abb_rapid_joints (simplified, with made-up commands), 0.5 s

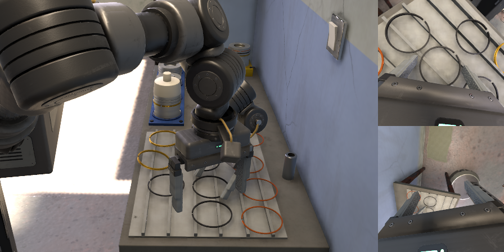R joints 149 51 -137 120 -77 30 -138, 418 -403 271, 0 0 -100, -97 -26 0, 110. L joints 93 -15 -139 48 -39 68 -164, 518 -47 24, -53 -22 -82, -39 92 0, 110. Torso joints 690. Base. Camera 270 -943 700, 17 86 -47, 98 -19 2
T_ROB_R: MoveAbsJ [149.4,51.4,-136.9,120.1,-77.1,30.5,-137.7], v10, fine, tool0;
T_ROB_R: g_MoveTo 110.0;
T_ROB_L: MoveAbsJ [93.1,-14.8,-139.3,48.3,-39.4,67.8,-164.0], v10, fine, tool0;
T_ROB_L: g_MoveTo 109.9;
Set_torso [690.3];
Set_base [0.0,0.0,0.0];

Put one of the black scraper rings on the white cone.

T_ROB_L: MoveAbsJ [92.7,-14.9,-139.6,47.9,-39.0,67.6,-164.0], v10, fine, tool0;
T_ROB_L: g_MoveTo 98.9;
Set_base [0.2,0.0,0.0];
